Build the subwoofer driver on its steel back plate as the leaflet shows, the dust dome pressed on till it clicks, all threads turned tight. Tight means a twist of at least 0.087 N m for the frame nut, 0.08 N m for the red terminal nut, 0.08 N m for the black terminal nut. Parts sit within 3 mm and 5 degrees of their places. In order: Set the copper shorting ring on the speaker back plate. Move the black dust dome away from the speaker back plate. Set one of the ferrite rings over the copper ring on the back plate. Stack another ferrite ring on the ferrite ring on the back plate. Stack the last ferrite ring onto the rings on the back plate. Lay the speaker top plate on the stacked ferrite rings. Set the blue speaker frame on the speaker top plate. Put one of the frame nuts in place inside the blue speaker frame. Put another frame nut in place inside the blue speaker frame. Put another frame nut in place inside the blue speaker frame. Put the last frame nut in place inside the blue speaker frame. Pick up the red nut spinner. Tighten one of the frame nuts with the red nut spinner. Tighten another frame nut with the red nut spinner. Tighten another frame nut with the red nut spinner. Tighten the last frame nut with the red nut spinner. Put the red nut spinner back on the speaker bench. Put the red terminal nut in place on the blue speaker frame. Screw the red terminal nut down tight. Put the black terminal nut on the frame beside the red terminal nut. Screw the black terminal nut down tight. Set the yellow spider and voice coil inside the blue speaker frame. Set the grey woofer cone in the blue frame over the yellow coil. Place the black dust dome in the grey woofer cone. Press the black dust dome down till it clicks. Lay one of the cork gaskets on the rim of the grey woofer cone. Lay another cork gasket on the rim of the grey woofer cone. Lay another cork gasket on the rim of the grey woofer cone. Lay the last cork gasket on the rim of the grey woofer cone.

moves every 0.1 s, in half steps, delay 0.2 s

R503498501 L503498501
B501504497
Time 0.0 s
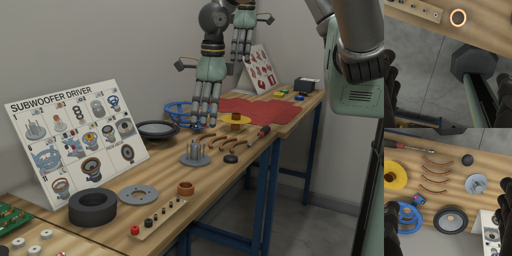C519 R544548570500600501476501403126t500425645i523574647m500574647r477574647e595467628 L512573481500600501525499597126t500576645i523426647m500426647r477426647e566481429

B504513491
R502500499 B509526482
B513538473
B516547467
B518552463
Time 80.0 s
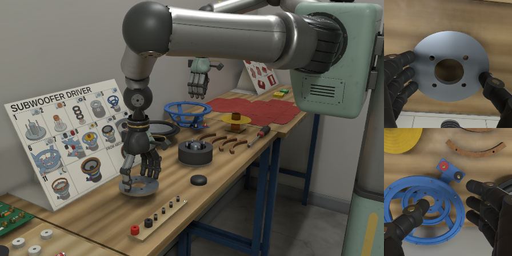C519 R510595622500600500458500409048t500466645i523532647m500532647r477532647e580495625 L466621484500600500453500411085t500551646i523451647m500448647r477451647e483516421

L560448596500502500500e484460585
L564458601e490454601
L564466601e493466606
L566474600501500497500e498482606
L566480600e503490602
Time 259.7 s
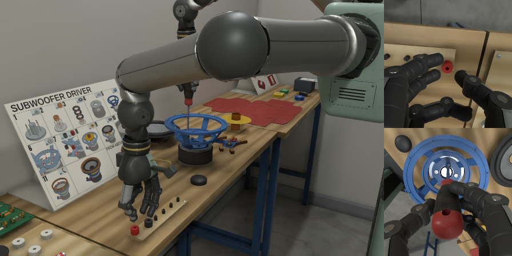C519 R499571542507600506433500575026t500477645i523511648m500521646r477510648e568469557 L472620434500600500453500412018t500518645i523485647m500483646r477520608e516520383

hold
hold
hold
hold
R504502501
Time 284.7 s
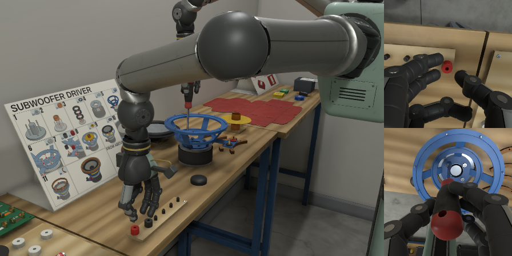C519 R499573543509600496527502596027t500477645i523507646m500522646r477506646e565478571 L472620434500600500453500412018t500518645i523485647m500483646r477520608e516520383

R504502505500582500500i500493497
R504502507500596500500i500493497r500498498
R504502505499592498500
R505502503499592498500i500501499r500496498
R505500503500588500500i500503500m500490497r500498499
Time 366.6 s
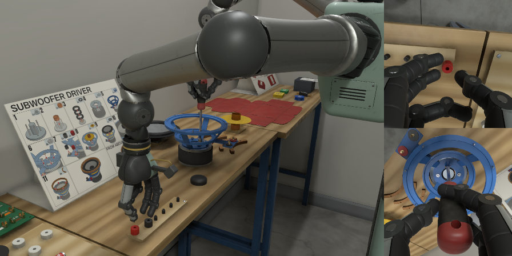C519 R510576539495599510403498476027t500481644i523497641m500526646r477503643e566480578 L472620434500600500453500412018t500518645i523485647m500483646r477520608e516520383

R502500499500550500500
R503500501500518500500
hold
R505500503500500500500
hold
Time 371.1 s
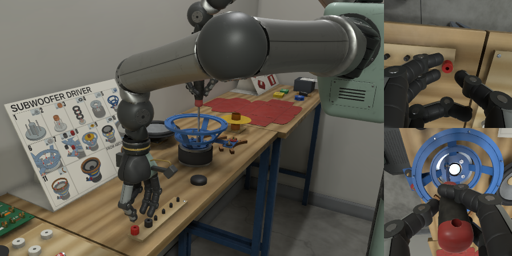C519 R508574538504599511413498548027t500481644i523497641m500526646r477503643e573463555 L472620434500600500453500412018t500518645i523485647m500483646r477520608e516520383

R510504505
hold
hold
hold
hold
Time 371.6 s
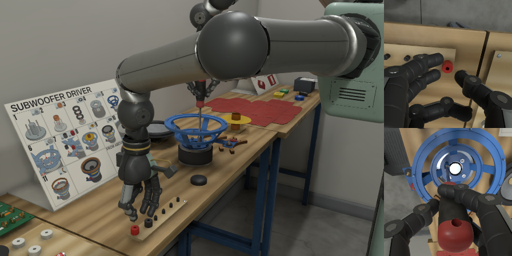C519 R510575539503599511413498548027t500481644i523497641m500526646r477503643e574463556 L472620434500600500453500412018t500518645i523485647m500483646r477520608e516520383

hold
R503498501498500501500
hold
hold
hold
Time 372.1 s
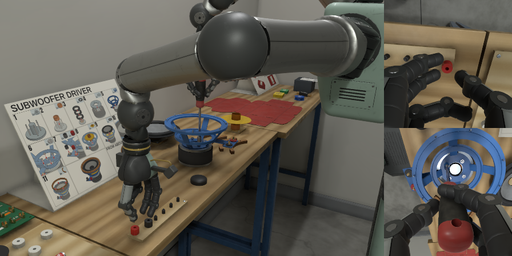C519 R509575539503599510413498548027t500481644i523497641m500526646r477503643e574463557 L472620434500600500453500412018t500518645i523485647m500483646r477520608e516520383

R503502501
R503506501501506502500
R503508501501542502500
R500508500500580500500
R498504501499598498500
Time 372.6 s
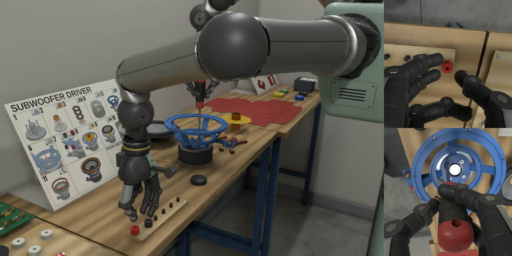C519 R509576538504599510420497560027t500481644i523497641m500526646r477503643e572465558 L472620434500600500453500412018t500518645i523485647m500483646r477520608e516520383

R501502502499600498500
R503502503500600500500
R503500503500594500500
R501498502500558500500
R503498501500520500500
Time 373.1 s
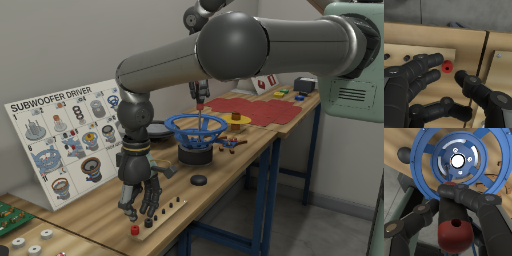C519 R509577538511599502500498600027t500481644i523497641m500526646r477503643e568473568 L472620434500600500453500412018t500518645i523485647m500483646r477520608e516520383

hold
hold
hold
hold
R503500503500530500500
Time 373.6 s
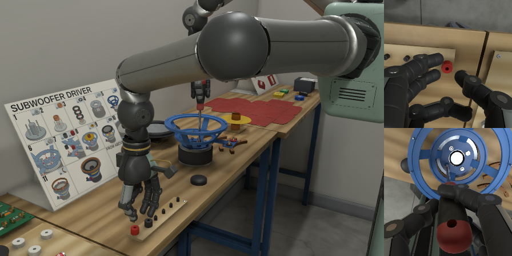C519 R508577538511599501508498600027t500481644i523497641m500526646r477503643e567474569 L472620434500600500453500412018t500518645i523485647m500483646r477520608e516520383

R503500503500560500500
R503500503500568500500
R503502503500564500500
R503500503500540500500i500505501
Ri500504501
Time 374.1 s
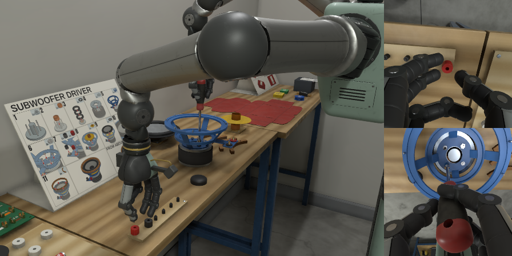C519 R508577539510599496552498585028t500481644i523496640m500527646r477503643e567478575 L472620434500600500453500412018t500518645i523485647m500483646r477520608e516520383

Rr500499499
Ri500504501
Ri500505501r500498499
Rm500493499r500498499
Rt500505502i500505502m500496501
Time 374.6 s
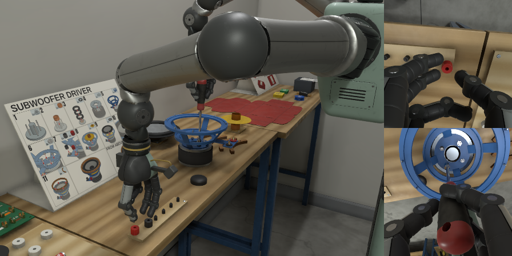C519 R508577539510599496557498582028t500481644i523501641m500527646r477503642e567478576 L472620434500600500453500412018t500518645i523485647m500483646r477520608e516520383

Rt500507500i500503502m500497501r500498498
Ri500500501
Ri500497501m500495500
Ri500496500m500494500
Ri500495499r500499499
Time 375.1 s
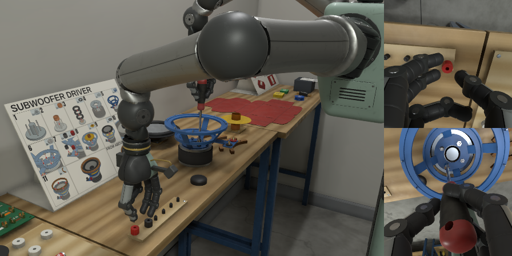C519 R508577539510599496557498582028t500483646i523503643m500529648r477504642e567478576 L472620434500600500453500412018t500518645i523485647m500483646r477520608e516520383

Ri500494497
hold
hold
hold
R503500501500528500500
R503500503500556500500
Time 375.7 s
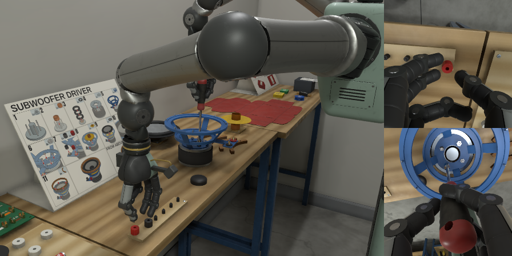C519 R508577539510599496557498582028t500483646i523498641m500529649r477504642e567478576 L472620434500600500453500412018t500518645i523485647m500483646r477520608e516520383

R504500505500562500500
R504500505500558500500
R503500501500538500500
R504498501500514500500i500505502
R504498499t500505499m500495500
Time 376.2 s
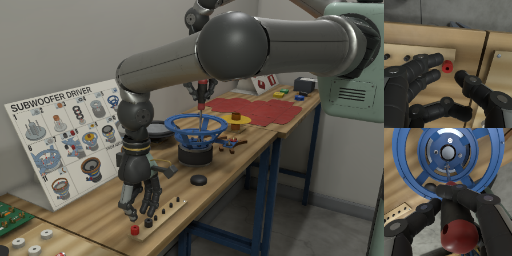C519 R508577539507599492588498548028t500483645i523494639m500529649r477505642e567483583 L472620434500600500453500412018t500518645i523485647m500483646r477520608e516520383

Rt500506499m500496500
Ri500505502r500497498
Ri500506502m500495500
R503496501500498500500r500497498
R504482501500490500500
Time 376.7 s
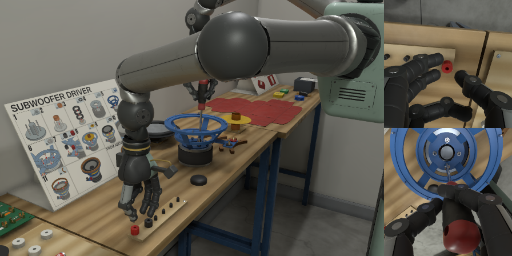C519 R508577539507599491589498546027t500485646i523497640m500530650r477505642e567483583 L472620434500600500453500412018t500518645i523485647m500483646r477520608e516520383

R504468501500474500500
R501470504498444501500
R499488509498420501500
R494498519501408502500
R490498527501406502500e500472449
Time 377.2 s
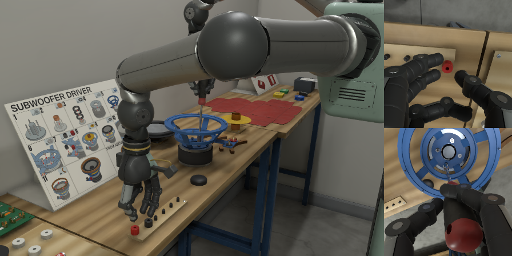C519 R508573540510599494564498577027t500486646i523500641m500531650r477505641e568477577 L472620434500600500453500412018t500518645i523485647m500483646r477520608e516520383

R490496533500404500500
R491496537501404502500
R491498535499406503500e501492478
R492498532500404500500e500494481
R496498525501408502500e505486477
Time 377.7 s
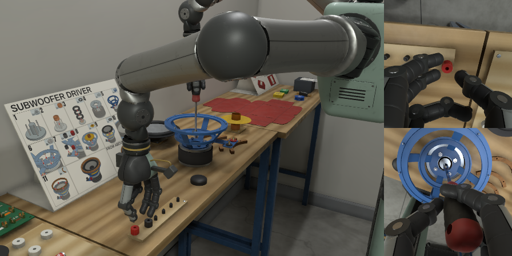C519 R504573549510599504479498598027t500486646i523500641m500531650r477505641e569471567 L472620434500600500453500412018t500518645i523485647m500483646r477520608e516520383

R499498517501412502500
R504498507500446500500
R505496503500480500500
hold
hold
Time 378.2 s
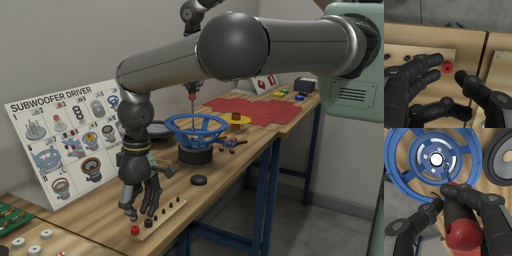C519 R503573553506599509427498569027t500486646i523500641m500531650r477505641e571467563 L472620434500600500453500412018t500518645i523485647m500483646r477520608e516520383

hold
R503498501
R504500501
R504510501
R505518503499500503500
R505512503
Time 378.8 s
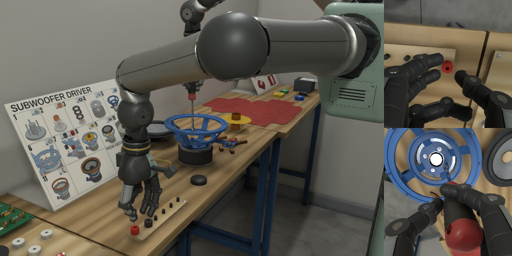C519 R503573553506599509427498569027t500486646i523500641m500531650r477505641e571468564 L472620434500600500453500412018t500518645i523485647m500483646r477520608e516520383

R504504501501508502500
R504506501500546500500
R503510501499588498500
R499510503499610498500e472548535
R499510504499614498500e475554544
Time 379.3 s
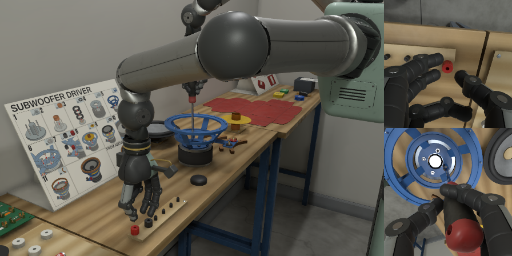C519 R503576553506600508446497584027t500486646i523500641m500531650r477504641e569471568 L472620434500600500453500412018t500518645i523485647m500483646r477520608e516520383

R501508504499614498500e481550544
R504506505499616498500
R505504503500614500500
R506504504500614500500e499532540
R506504504499614498500
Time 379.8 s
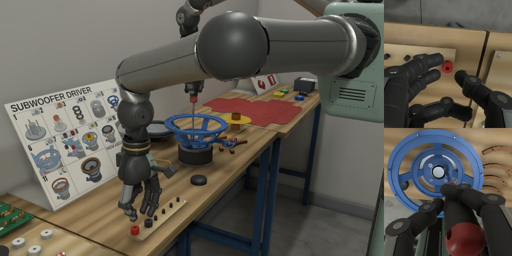C519 R502576554510599498547497588026t500487645i523500641m500530650r477503640e566482580 L472620434500600500453500412018t500518645i523485647m500483646r477520608e516520383

R506504504499612498500
R506506504499612498500
R506506504499614498500
R508506504500614500500e508530537
R508506504500612500500
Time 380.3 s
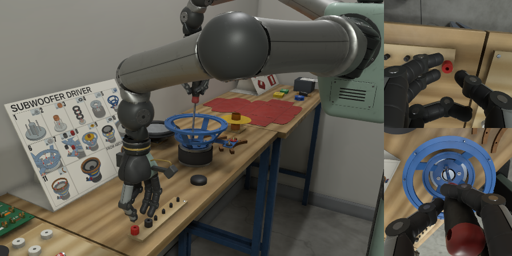C519 R502576554503599490600497501025t500487645i523500641m500530650r477503640e569490593 L472620434500600500453500412018t500518645i523485647m500483646r477520608e516520383

R507504502500610500500e508518523
R507504502500610500500e507498508
R508504499500610500500e505496503
R508504499500608500500e501492496
R506504500499610498500e497484486
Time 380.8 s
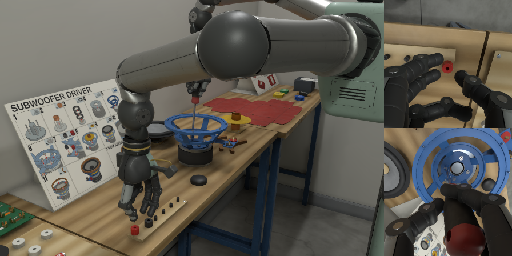C519 R503576555493599492551497414025t500487645i523500641m500530650r477503640e572492599 L472620434500600500453500412018t500518645i523485647m500483646r477520608e516520383

R506504498500610500500e493482479
R506502498500610500500e490478472
R506502498500612500500e488474464
R505502496500614500500e486476458
R505502496500614500500e483482457
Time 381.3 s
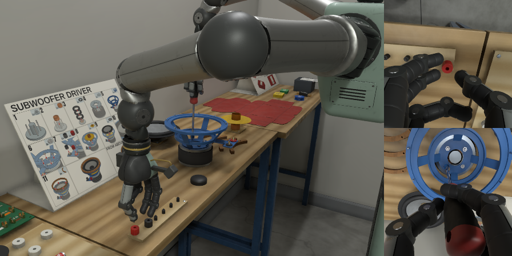C519 R504577554489599501452496412025t500487645i523500641m500530650r477503640e571486593 L472620434500600500453500412018t500518645i523485647m500483646r477520608e516520383

R503502497500614500500e479496463
R502502499499616498500
R502502499499614498500
R502502499502614499500
R504496499502580499500
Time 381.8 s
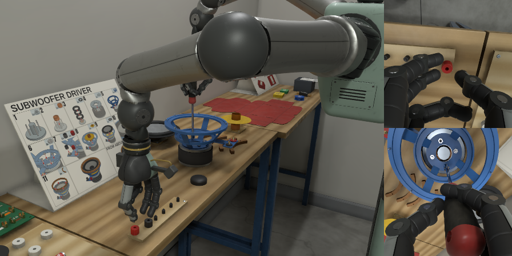C519 R504577553497600509400497500025t500487645i523500641m500530650r477503640e566486586 L472620434500600500453500412018t500518645i523485647m500483646r477520608e516520383

R504488499
R504488501500474500500t500504499i500499500
R506492500500422500500t500505499m500496500r500499499e514480504
R507496502498394501500r500498499e520474510
R506496504498386501500t500506499i500499501r500498498
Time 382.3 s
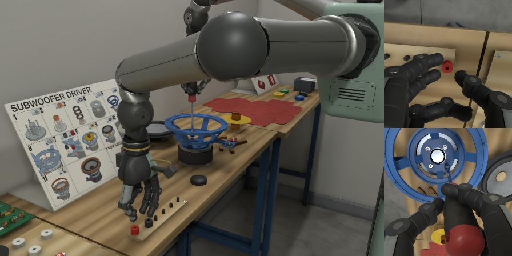C519 R504575553500599510404497528025t500487645i523501642m500529650r477503640e566486585 L472620434500600500453500412018t500518645i523485647m500483646r477520608e516520383

R504498507500388500500
R502498506501388502500i500498500m500495500e522482514
R501498504499390503500
R501496504498388501500e518482509
R501498504500388500500
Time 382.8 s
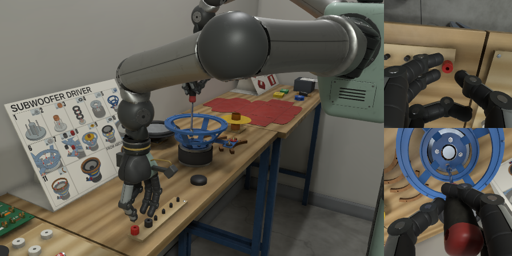C519 R504575554490599505430497429024t500488646i523501643m500530651r477503640e573481590 L472620434500600500453500412018t500518645i523485647m500483646r477520608e516520383

R501498504500388500500
R501498504500388500500e506486492
R499496503499390503500
R498496501499388503500e499484477
R500498500500388500500
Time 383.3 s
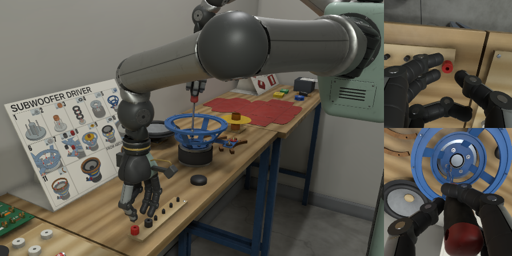C519 R503575555492599494528497404024t500488646i523501643m500530651r477503640e576476590 L472620434500600500453500412018t500518645i523485647m500483646r477520608e516520383

R500498500501388502500
R499498498501386502500
R500496500501388502500e484482446
R501496497500392500500
R501496497500394500500e482498458
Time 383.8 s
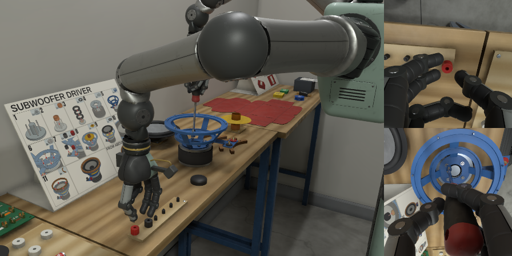C519 R503575554501599489598497478024t500488646i523501643m500530651r477503640e574471579 L472620434500600500453500412018t500518645i523485647m500483646r477520608e516520383

R501498497501392502500e480510473
R504500499499392503500e479516482
R506500498500392500500e478520486
R506498498500388500500e478522491
R505498496500386500500e481522494
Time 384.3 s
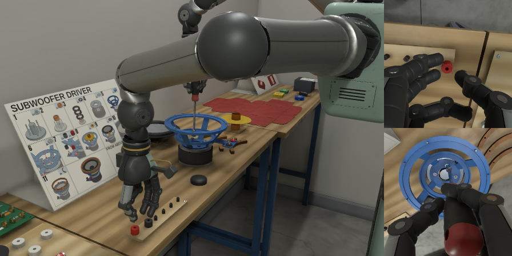C519 R502575554509599495569497572024t500488646i523501643m500530651r477503640e570472572 L472620434500600500453500412018t500518645i523485647m500483646r477520608e516520383

R507498496500386500500e487514492
R506498498501388502500e496496480
R506496500501386502500
R508496499500388500500
R506496500500414500500
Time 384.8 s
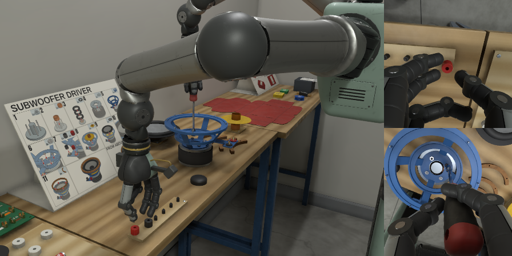C519 R503575553508599506470497595024t500488646i523501643m500530651r477503640e569472569 L472620434500600500453500412018t500518645i523485647m500483646r477520608e516520383

R505498503500458500500
hold
hold
hold
hold
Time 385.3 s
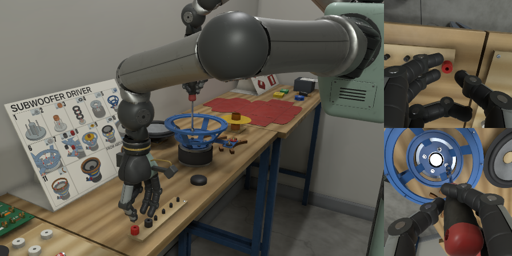C519 R503575553505599509427497569024t500488646i523501643m500530651r477503640e570468566 L472620434500600500453500412018t500518645i523485647m500483646r477520608e516520383

hold
R504498499496500501500
R504500499492500501500
R504502501
R503502501497508499500
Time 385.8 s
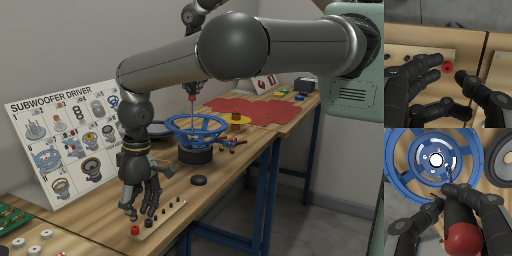C519 R503575553505600507427498569024t500488646i523501643m500530651r477503640e571469568 L472620434500600500453500412018t500518645i523485647m500483646r477520608e516520383

R502504499498548501500
R500506500500590500500
R499504503500608500500
R501500502500610500500
R503500503499610498500
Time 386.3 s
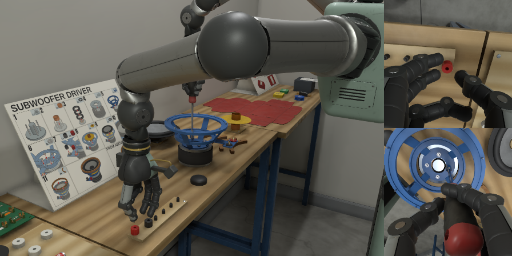C519 R503577552507600502466500594024t500488646i523501643m500530651r477503640e569474574 L472620434500600500453500412018t500518645i523485647m500483646r477520608e516520383

R503500503499610498500
R502500506500612500500
R502500506502614499500
R504500505500612500500
R504502505500612500500
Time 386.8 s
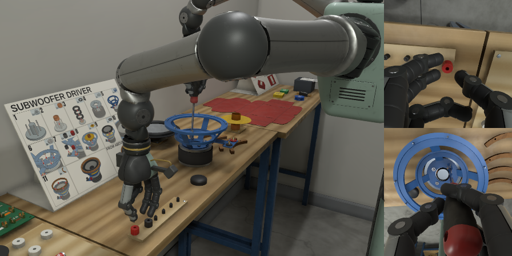C519 R502577553505600495566500575024t500488646i523500643m500530651r477503640e568483585 L472620434500600500453500412018t500518645i523485647m500483646r477520608e516520383

R506502504499612498500
R508502504499610498500
R505502503500608500500e503520520
R505502503502608499500e504502507
R507502502500606500500
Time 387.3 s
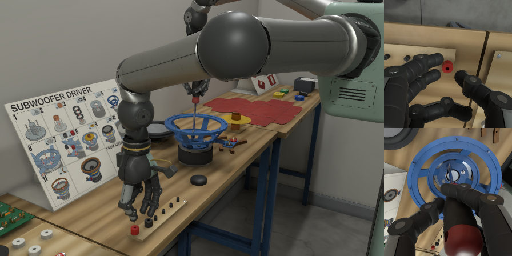C519 R502577554498600492598500478024t500488646i523500643m500530651r477503639e570490595 L472620434500600500453500412018t500518645i523485647m500483646r477520608e516520383

R508502499500606500500e502496499
R506502500499608498500e501486489
R506500500500606500500e496488487
R506500498500608500500e494486483
R506502498500612500500e494480475
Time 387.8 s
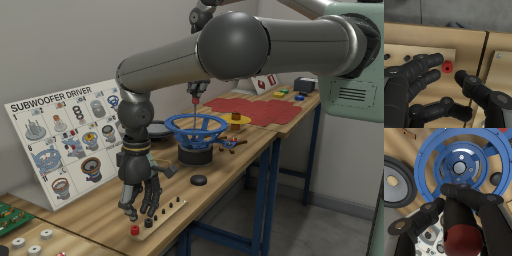C519 R503577554493600497533500406024t500488646i523500642m500529651r477503639e571488595 L472620434500600500453500412018t500518645i523485647m500483646r477520608e516520383

R506500498500610500500e492482471
R506500498500612500500e489490472
R503500497500614500500e486490471
R503500497500614500500e485490467
R503500497500612500500e484498472
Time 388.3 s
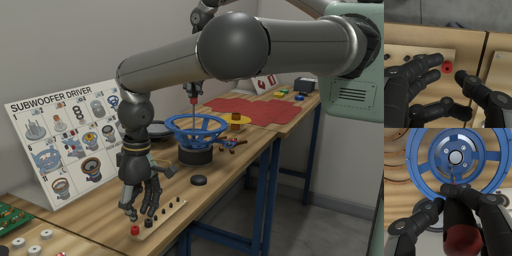C519 R504577554495600504434500425024t500488646i523500642m500529651r477503639e569484588 L472620434500600500453500412018t500518645i523485647m500483646r477520608e516520383

R504500499500612500500
R502502499500612500500
R502500499500612500500
R502496499502578499500
R502488499500532500500
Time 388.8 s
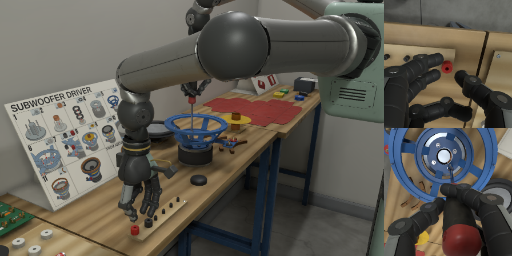C519 R504577553501600506402500522024t500488646i523500642m500530651r477503639e565488586 L472620434500600500453500412018t500518645i523485647m500483646r477520608e516520383

R504486501500472500500
R505490503500420500500
R508496504500396500500e514474497
R506496504498388501500
R504496505498388501500
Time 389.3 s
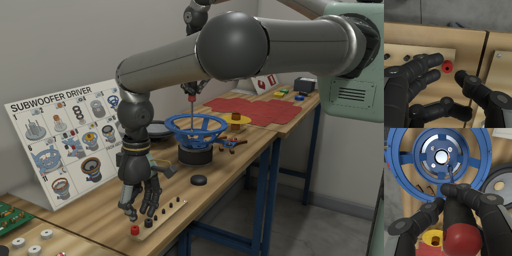C519 R504575553501600507400500508024t500488646i523500643m500530651r477503639e567485585 L472620434500600500453500412018t500518645i523485647m500483646r477520608e516520383

R502498506501388502500e516478503
R501498504501388502500
R501498504500390500500e515480499
R501498504498388501500
R501498504498388501500e513480494
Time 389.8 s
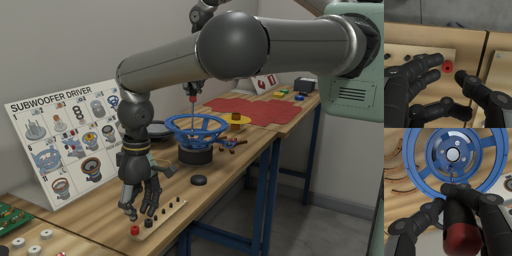C519 R504575554494600504446500416024t500488646i523500643m500530651r477503639e572478587 L472620434500600500453500412018t500518645i523485647m500483646r477520608e516520383

R499496504500388500500
R499496503501388502500
R500498500499386503500
R500498500500388500500e500482475
R498496501501388502500
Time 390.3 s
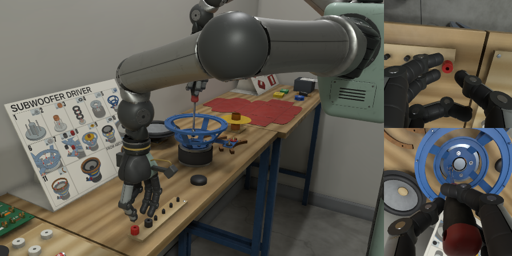C519 R503575554494600496547500412024t500488646i523500643m500530651r477503639e575473585 L472620434500600500453500412018t500518645i523485647m500483646r477520608e516520383

R499496498501388502500
R501498497500390500500
R501498497500392500500
R501498497499392503500e486504477
R503496497499392503500e485510486
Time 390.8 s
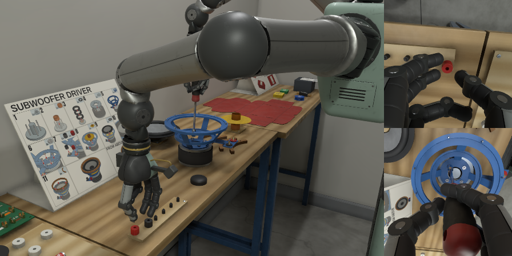C519 R502575554500600493600500498024t500488646i523500643m500530651r477503639e574469576 L472620434500600500453500412018t500518645i523485647m500483646r477520608e516520383

R504498499500392500500e481514487
R506498498500390500500e479516488
R505498496501386502500e481520494
R505498496501386502500e481522500
R506498498500390500500e483520499
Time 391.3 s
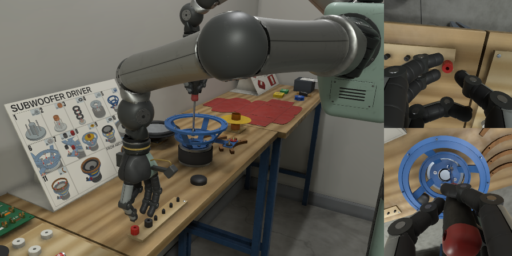C519 R502575553506600496552500585024t500488646i523500643m500530651r477503639e571472574 L472620434500600500453500412018t500518645i523485647m500483646r477520608e516520383

R508498499500388500500e491504486
R508498499500386500500e501486470
R506496500501388502500
R506496500501414502500
R505498503500460500500
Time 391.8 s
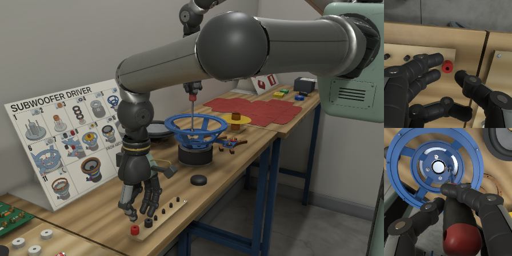C519 R503575553507600503450500586024t500488646i523500643m500530651r477503639e570470570 L472620434500600500453500412018t500518645i523485647m500483646r477520608e516520383

R503498503
hold
hold
R503502501497500499500
R503506501497500497500
